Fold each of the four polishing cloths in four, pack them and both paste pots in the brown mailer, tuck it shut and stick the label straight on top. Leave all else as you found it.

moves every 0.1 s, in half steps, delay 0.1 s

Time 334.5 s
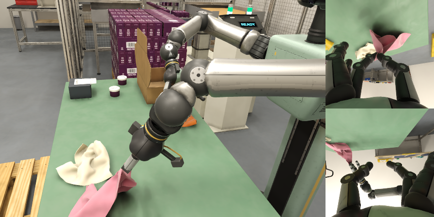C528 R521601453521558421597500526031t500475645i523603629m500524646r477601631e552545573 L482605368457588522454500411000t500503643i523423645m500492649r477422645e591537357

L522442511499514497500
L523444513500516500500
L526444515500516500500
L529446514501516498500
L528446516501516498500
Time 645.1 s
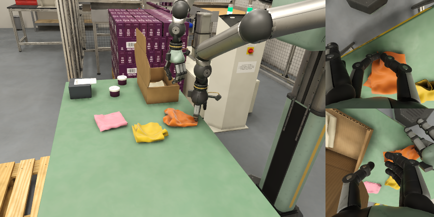C528 R516606523500600500572500431025t500478645i523521647m500520647r477521647e545494578 L544641492500600501470501405000t500510645i523406637m500494646r477408638e573528436

Li500505503
Li500506503r500506503
Li500507504r500506503
Lr500506503
Li500506503r500505502
L504502500
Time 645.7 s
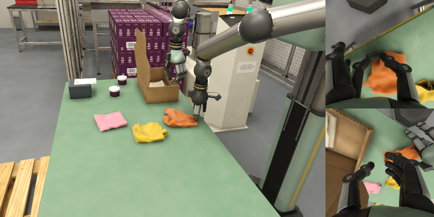C528 R516606523500600500572500431025t500478645i523521647m500520647r477521647e545494578 L544641492500600501470501405000t500510645i523417643m500494646r477419644e573528436

L505500498501502498500
L503494497i500502501
L501488496500504500500
L501482496497504501500e497482503
L502480494
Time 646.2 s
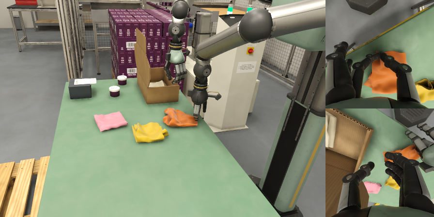C528 R516606523500600500572500431025t500478645i523521647m500520647r477521647e545494579 L544640492501600501468501405000t500510645i523422645m500495646r477423645e572527436

L501482496500502500500
L501486498500502500500
L501492498
hold
hold
